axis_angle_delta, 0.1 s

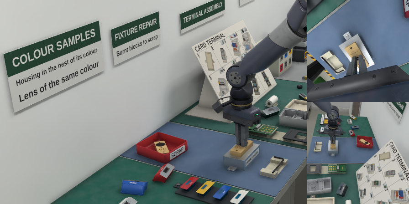R 474 -82 64, -1 0 -100, 91 -41 -1, 8. Base. Camera 107 1318 792, 40 -84 -37, -91 -40 -7

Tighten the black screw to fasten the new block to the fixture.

position: 0.1 0.0 0.0; rotation: 0.00 0.00 -1.00 25.9; gripper: 0.0
base: 0.0 0.0 0.0
